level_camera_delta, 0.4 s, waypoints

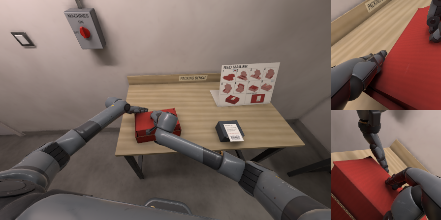R -51 612 403, -3 100 8, -38 -8 92, 96, tips 18 -11 122, 29 107 123, 6 109 124, -18 107 121. L -183 693 496, 16 96 -25, -45 -16 -88, 27, tips 60 -103 74, 33 -143 97, 6 -150 106, -22 -144 97. Base. Head 8 50. Camera 722, 0 77 64, 100 0 0

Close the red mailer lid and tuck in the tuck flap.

R502513493488500495500t500499500i500499500m500497501r500500500 L500501499500501501501t500501500i500500500m500499498r501500500 B500500500
